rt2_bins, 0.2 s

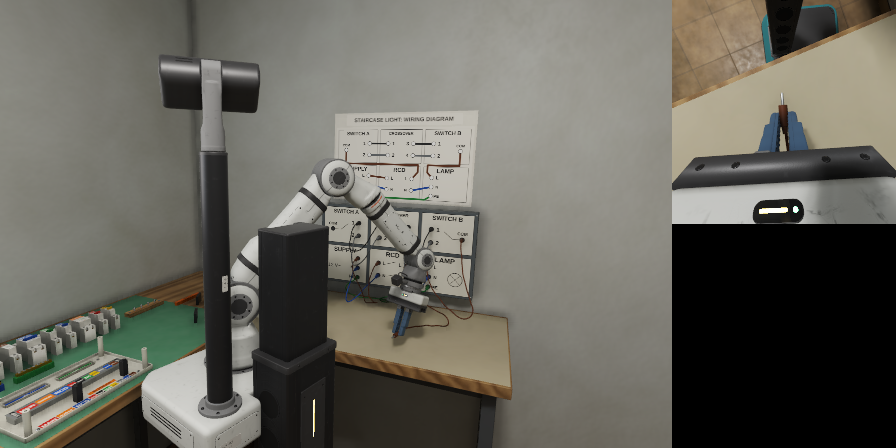R -200 -389 58, 8 33 -94, 100 -3 7, 10. Base. Camera -730 605 556, 61 -78 -16, -79 -62 2

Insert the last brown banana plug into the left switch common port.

0 151 132 146 110 113 182 254 128 128 128
